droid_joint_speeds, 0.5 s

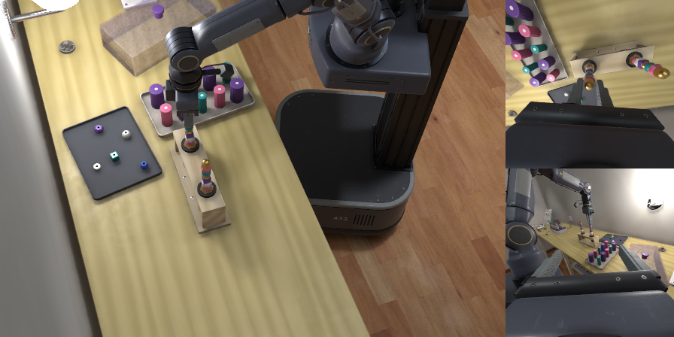R joints 17 2 -11 151 73 72 24, 268 -78 301, 33 94 -10, 94 -33 -6, 110. L joints 31 25 5 82 158 -66 169, 453 467 204, 0 0 -100, -13 99 0, 25. Torso joints 521. Base. Camera 289 1452 1537, 1 -54 -84, -100 -6 3

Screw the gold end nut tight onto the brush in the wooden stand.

[0.00, 0.00, 0.00, 0.00, 0.00, 0.00, 0.00, 0.00, 0.05, 0.01, 0.07, 0.00, -0.04, -0.01, -0.37, 0.88, 0.000, 0.000, 0.000, 0.000]
